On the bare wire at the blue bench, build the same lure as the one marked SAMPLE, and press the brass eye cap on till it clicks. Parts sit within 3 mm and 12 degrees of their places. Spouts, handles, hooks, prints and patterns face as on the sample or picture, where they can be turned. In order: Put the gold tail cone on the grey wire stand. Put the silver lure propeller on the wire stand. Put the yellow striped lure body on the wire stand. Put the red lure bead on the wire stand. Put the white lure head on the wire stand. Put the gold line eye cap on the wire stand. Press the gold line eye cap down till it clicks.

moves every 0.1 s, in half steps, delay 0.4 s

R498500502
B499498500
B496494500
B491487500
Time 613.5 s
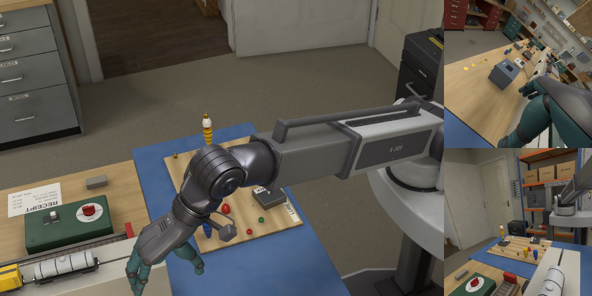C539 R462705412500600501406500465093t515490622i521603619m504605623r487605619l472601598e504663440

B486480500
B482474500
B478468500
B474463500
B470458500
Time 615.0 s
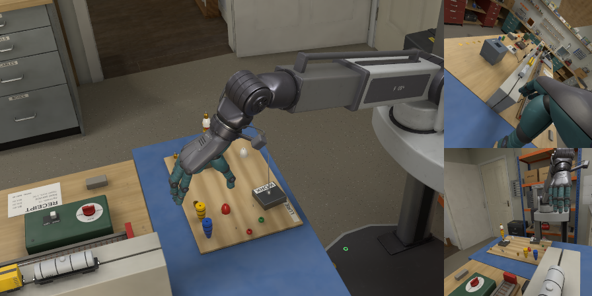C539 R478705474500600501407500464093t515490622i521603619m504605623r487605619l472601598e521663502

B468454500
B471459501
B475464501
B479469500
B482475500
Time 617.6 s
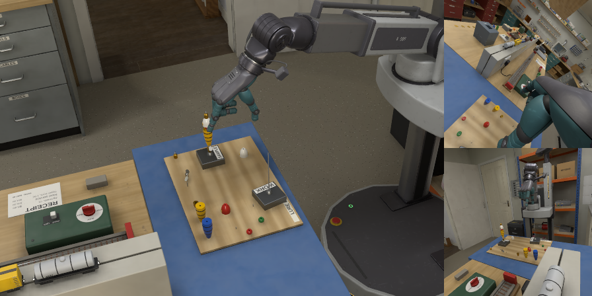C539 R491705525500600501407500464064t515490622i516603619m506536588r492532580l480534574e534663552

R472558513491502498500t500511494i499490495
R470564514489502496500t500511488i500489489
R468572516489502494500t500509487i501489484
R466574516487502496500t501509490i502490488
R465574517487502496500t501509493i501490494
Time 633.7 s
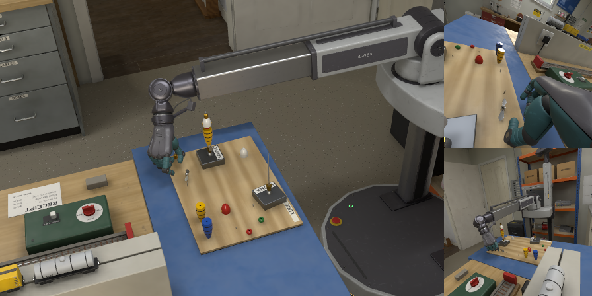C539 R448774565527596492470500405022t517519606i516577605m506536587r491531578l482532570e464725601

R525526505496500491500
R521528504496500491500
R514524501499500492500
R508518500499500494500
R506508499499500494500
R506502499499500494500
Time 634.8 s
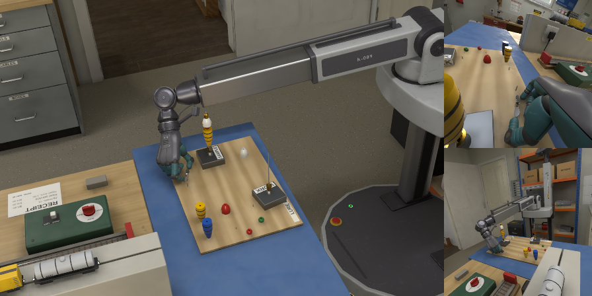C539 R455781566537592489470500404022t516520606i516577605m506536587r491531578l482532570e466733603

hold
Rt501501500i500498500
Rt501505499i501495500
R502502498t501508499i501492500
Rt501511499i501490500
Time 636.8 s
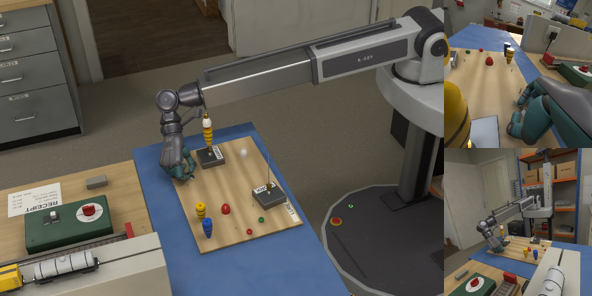C539 R457781564538592488470500404001t518531603i519560603m506534579r492530572l483531563e467734602

R494500503500502498500i500503501m500501503r500501503l500501502
Ri500503501m500501503l500501502
R498502500m500501503r499501503l500501502
R500502500i499503500m500501503l500501504
Rt500502500i500498500m500501503
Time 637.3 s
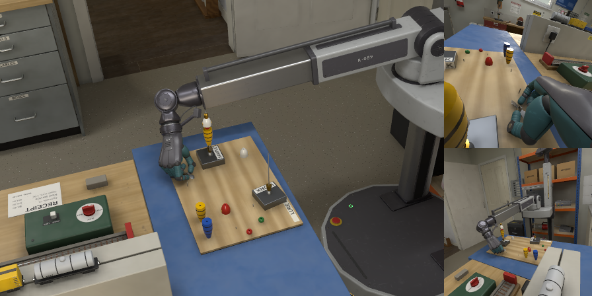C539 R457781564539591488470500405002t518532604i518563605m506535582r492531575l482531566e466734602

R498502502t500505500i500496499
hold
R498502502i501496499
Ri500496499
Rt499502500i500496499
Ri500500501
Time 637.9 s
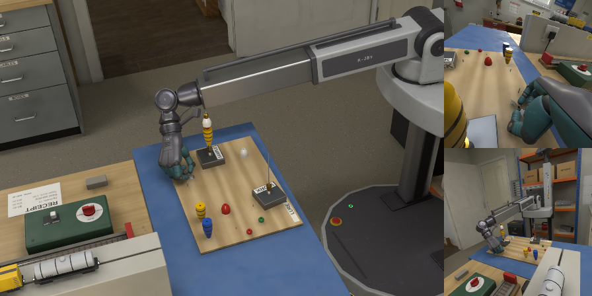C539 R457781564539591487470500405000t518535604i519561604m507536587r491532579l482532570e466734602

Rt499500499i500499499m500500499r500499498l500500499
Rm500499496r501499496l501499497
R498498500t500502499i501497498m500498496l501499496
R498488500m500498496r500499496
R498470502m500498496r500499496l501500498
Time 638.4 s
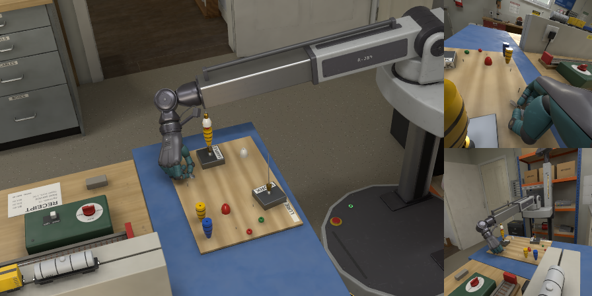C539 R457781564539591487470500405000t518536604i519558604m507536587r491532579l482532570e466734602

R498446502500508500500r500499496l501500498
R499426504500518502500m500500497r500499496
R505418503500528502500
R514418499500536500500
R525430493500538500500
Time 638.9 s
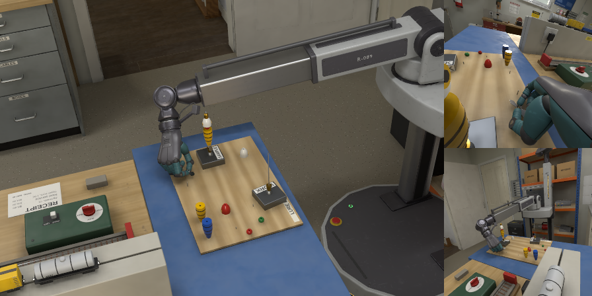C539 R456775565539591487468500405000t518537604i520557603m507534580r492530573l483531565e467729603

R535442489500538502500
R540452486500540502500
R546460485500540500500
R550466484500540500500
R552468482500538502500
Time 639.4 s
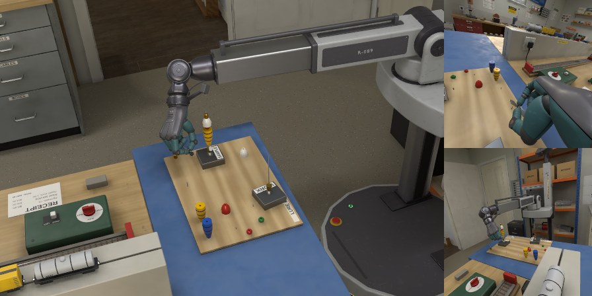C539 R461756563532592477441500419000t518537604i520558603m507534579r492530572l483531563e482712604

R555470479502538502500
R556472481502538500500
R554472482500540500500
R553470480500540500500
R553472480500538500500
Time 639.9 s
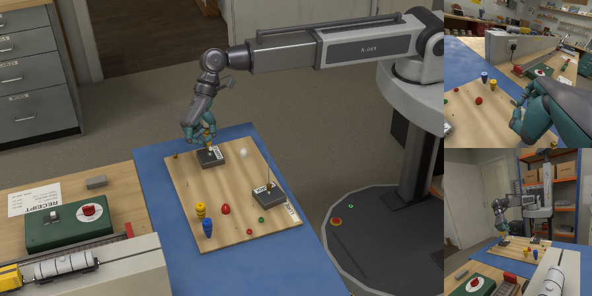C539 R473747558521592468416500445000t518537604i520558603m507534579r492530572l483531563e508704599

R553472480502538500500
R551476480502540500500
R549478481502540500500
R549484481500540500500
R547488479500538500500
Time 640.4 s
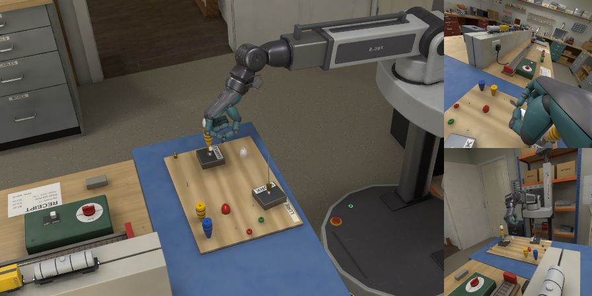C539 R487740553508593464403500478000t518537604i520558603m507534579r492530572l483531563e532698590

R545490479502538500500
R543494480502540498500
R541498480502540498500
R539500478502540500500
R539502478502538500500
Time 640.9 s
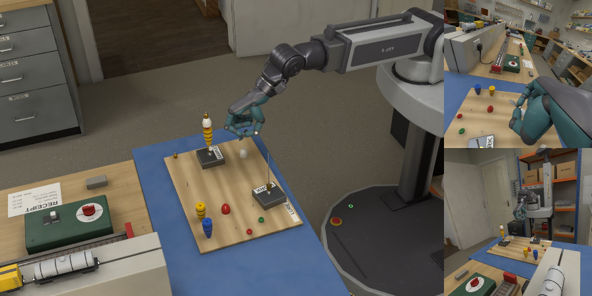C539 R500736548495593464401500513000t518537604i520558603m507534579r492530572l483531563e550695579

R537504479500538498500
R531506482500536498500
R526506485502530498500
R518506488502520498500
R511504492500514498500
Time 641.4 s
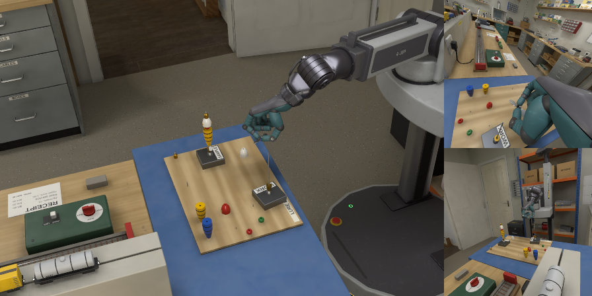C539 R510735543483594469412499547000t518537604i520558603m507534579r492530572l483531563e562695565

R505504495500510498500
hold
R500500500
hold
R498500502
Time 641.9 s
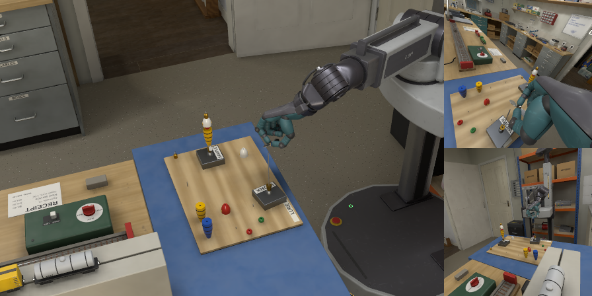C539 R515737540478594473422500562000t518537604i520558603m507534579r492530572l483531563e565695557

R496500503500502500500
hold
R498500500500500500500
hold
hold
hold
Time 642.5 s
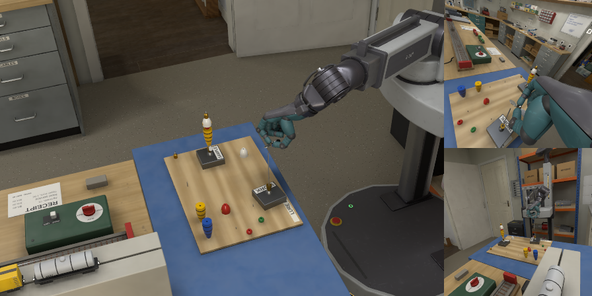C539 R515737540478594474423500563000t518537604i520558603m507534579r492530572l483531563e566695556

hold
R496500503
hold
R496500503
R496500503
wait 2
R493502497496504501500
R486504492490506500500
R484506491486508501500
R486508492488508502500
R491512494492506501500
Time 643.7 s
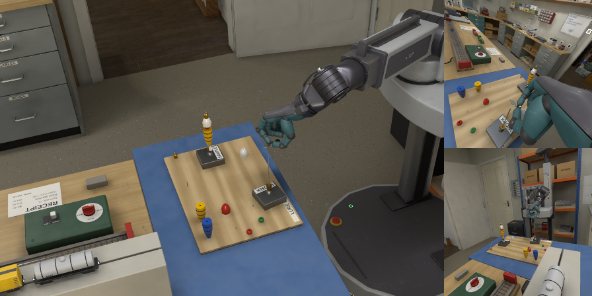C539 R515737540478594473423500563000t518537604i520558603m507534579r492530572l483531563e565695556

R493514497496502501500
R496512501
R498512502
R498512502
R498514502
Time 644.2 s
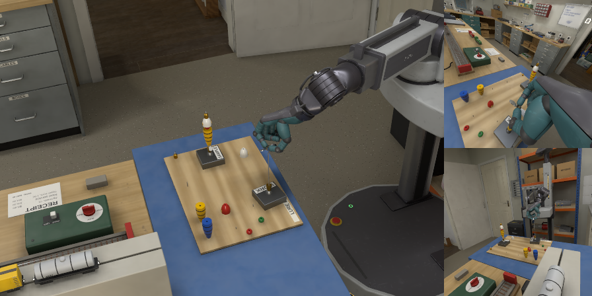C539 R512739537475591467427505568000t518537604i520558603m507534579r492530572l483531563e563698555

R496516503
R498522502
R498534502
R498548500
R496554501
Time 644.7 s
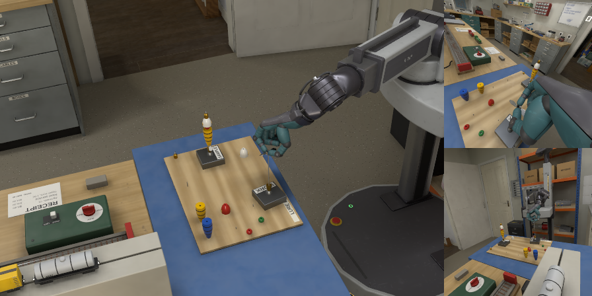C539 R512742537475591466426505567000t518537604i520558603m507534579r492530572l483531563e564700556

R496558503
R498558502
R498558502
R498552502
R496544503
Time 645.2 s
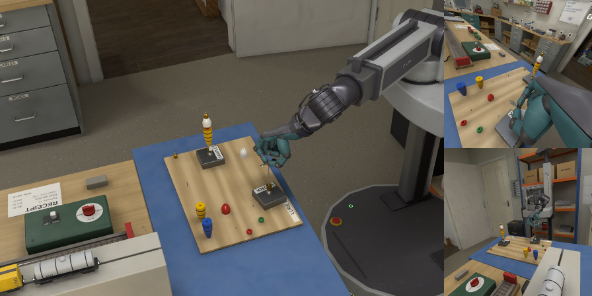C539 R512753537475591466426505567000t518537604i520557603m507534579r492530572l483531563e564710556

R498532502
R498520500
R498512500
R498508500
R498504502
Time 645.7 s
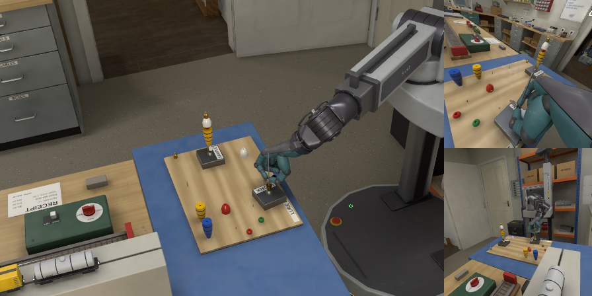C539 R512767537475591466426505567000t518537604i520557603m507534579r492530572l483531563e564720556

hold
hold
hold
hold
hold
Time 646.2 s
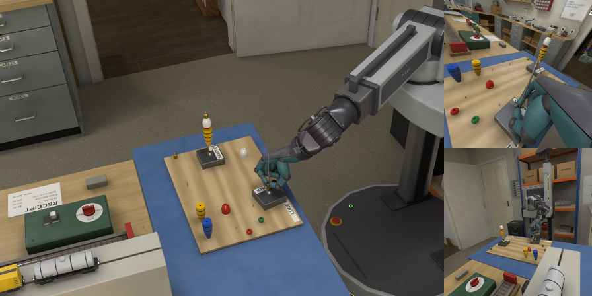C539 R512769537475591466426505567000t518537604i520558603m507534579r492530572l483531563e564722556

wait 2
Rt501501499r500500498
Rt500501500i500499500r500500499
Rt499500500i500501500r500500501
Rt500499500r500500501
Rr500500499
Rt500498500i500501500r500500499
Rt500497501i500502500
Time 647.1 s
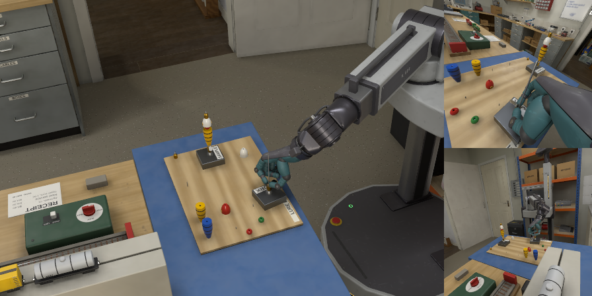C539 R512769537475591466426505567000t518537604i519558604m507534579r492530572l483531563e564722556

Rt500494500i499506501m500500501r499500500l500500501
Rt499492501i498508502m500501504r500501503l499500502
Rt499491499i498510501m500502506r500501503l499501505
Rt499493500i499508501m500501505r500501503l500501506
Ri499505500m500501503r500500503
Rm500501502
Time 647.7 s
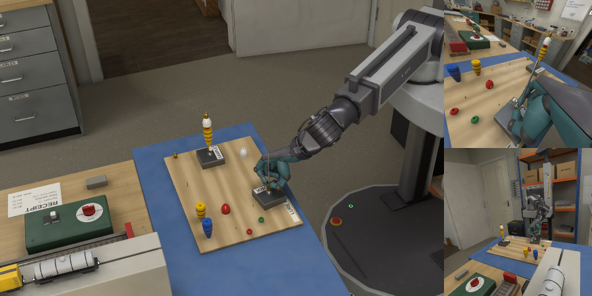C539 R512769537475591466426505567002t518532604i519563604m507534579r492530573l483531564e564722556

Rr500500501
Rm500501502l500501501
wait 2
R498492502
R499478504502500498500
R506472511507500493500
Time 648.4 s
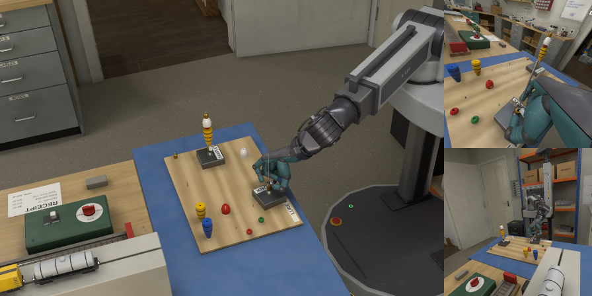C539 R512769537475591466426505567016t517523604i517572605m507537587r492531578l482532570e564722556

R514474520512498490500
R511478526512498490500
R500480531509500492500
R475480539505500495500
R448478550502498500500
R423478547500498502500
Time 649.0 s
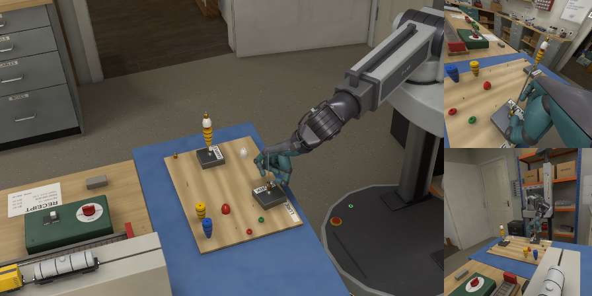C539 R515764540480594471426505567016t517523604i517572605m507537587r492531578l482532570e564716557

R406480532499498504500
R402490496499498504500
R405504461499496506500
R412514431
R419518416499498506500
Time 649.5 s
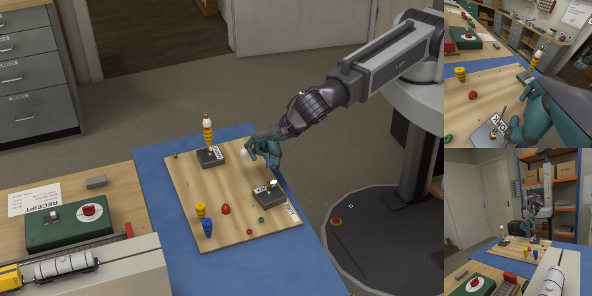C539 R504758550482595474425504566016t517523604i517572605m507537587r492531578l482532570e552711564

R429518414
R439518422499498504500
R452514438
R465510456498498502500
R479506473
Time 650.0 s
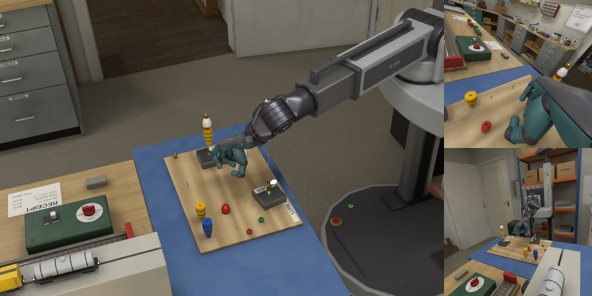C539 R481760537479594473424502565016t517523604i517572605m507537587r492531578l482532570e532714549

R487504484
R490500492
hold
hold
R498502500
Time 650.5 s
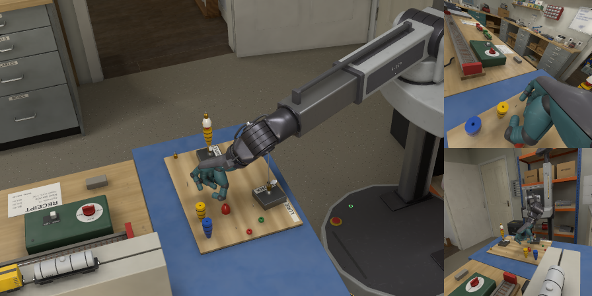C539 R471763524478594473423501564016t517523604i517572605m507537587r492531578l482532570e524717539

R493508495
R488514488500500502500
R483522483
R483526483
R488526488
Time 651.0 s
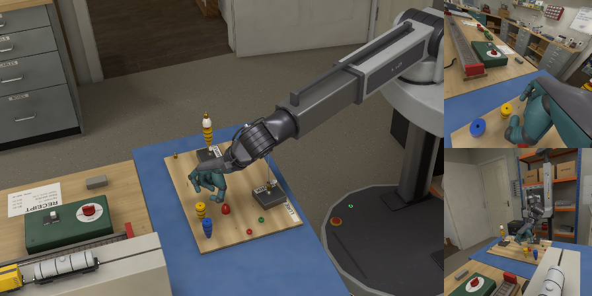C539 R470763523478594472423501564016t517523604i517572605m507537587r492531578l482532570e523717538

R493520493
R495514497498500500500
R498510500
hold
R498502502m499500500
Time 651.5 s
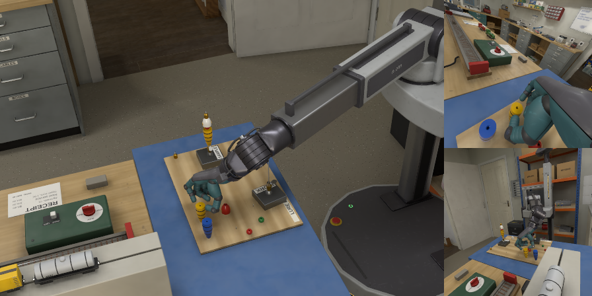C539 R467769519477593473423500564016t517523604i517572605m507537587r492531578l482532570e520722534

hold
hold
Rt500502500i500499500
Rt500505500i500495500
hold
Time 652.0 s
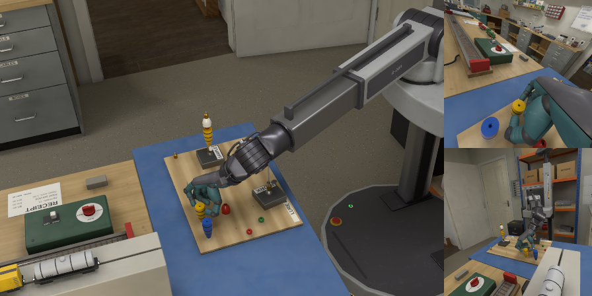C539 R467771519477593472423500564016t517523604i517572605m506537587r492531578l482532570e520724534

Ri500495500
Rt500502500i501495500
Rt500502500i501495500
Rt500499500i501495499
Rt500500499i500498499
Rt500503498i500497497m501499497r500499497l501499498
